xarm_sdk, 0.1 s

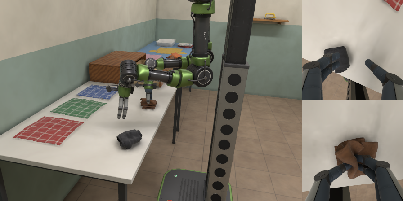R 354 -77 36, 3 -19 -98, 16 -97 20, 2, tips 0 -8 139, 12 11 143, -12 11 143. L 396 332 137, 13 5 -99, 36 -93 0, 59, tips 0 39 146, 12 -38 147, -12 -38 146. Base. Camera 30 1386 642, 19 -91 -37, -98 -22 3
right.set_servo_cartesian([353.8, -77.0, 36.1, 168.7, -0.1, 9.1])
right.set_gripper_position(11)
right.move_thumb(0.0, -7.5, 139.4)
right.move_index(11.5, 10.9, 143.1)
right.move_middle(-11.5, 11.4, 143.4)
left.set_servo_cartesian([395.6, 332.4, 136.5, -180.0, -8.1, 21.3])
left.set_gripper_position(401)
left.move_thumb(0.0, 38.9, 145.7)
left.move_index(11.5, -37.8, 147.0)
left.move_middle(-11.5, -37.5, 146.5)
base.move(0.0, 0.0, 0.0)

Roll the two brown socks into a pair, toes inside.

right.set_servo_cartesian([354.7, -81.0, 35.7, 166.7, 0.3, 9.1])
right.set_gripper_position(0)
right.move_thumb(0.0, 10.4, 130.3)
right.move_index(11.5, -4.3, 136.5)
right.move_middle(-11.5, -5.4, 136.1)
left.set_servo_cartesian([395.6, 332.6, 136.5, -180.0, -8.1, 21.3])
left.move_thumb(0.0, 38.6, 145.7)
left.move_index(11.5, -38.2, 147.0)
left.move_middle(-11.5, -37.9, 146.5)
base.move(0.0, 0.2, 0.0)
